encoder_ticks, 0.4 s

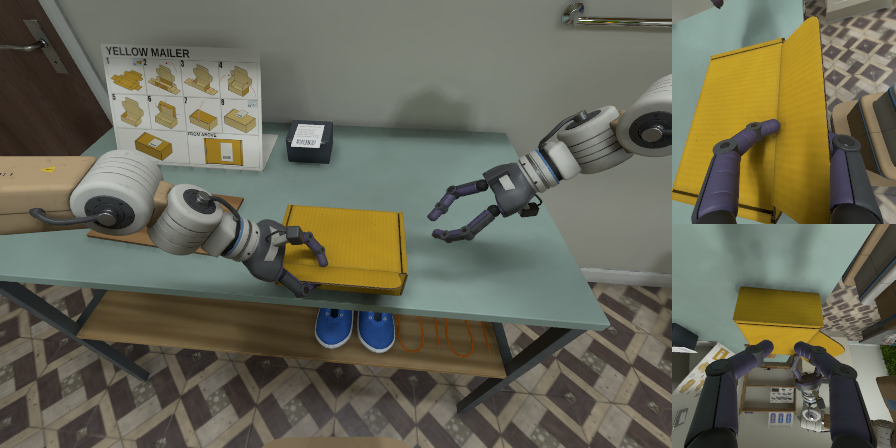R joints 102 46 -109 88 -42 37 -32, 462 -179 134, 3 70 -71, -100 4 0, 23, tips 0 -20 146, 0 20 146. L joints 90 33 -103 111 -33 -6 155, 401 23 84, 18 -68 -71, -96 3 -26, 9, tips 0 14 143, 0 -12 142. Torso joints 451. Base. Head 0 47. Camera 105 0 519, 68 0 -73, 0 -100 0
3208,2570,812,3044,1575,2465,1687,23,0,-20,146,0,20,146,3074,2427,876,3314,1678,1978,3808,9,0,14,143,0,-12,142,451,0,0,2048,2048,2584

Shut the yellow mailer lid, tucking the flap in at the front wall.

3207,2565,811,3036,1575,2469,1685,24,0,-21,147,0,20,147,3053,2419,868,3295,1684,1979,3791,23,0,20,146,0,-19,146,450,0,0,2048,2048,2583
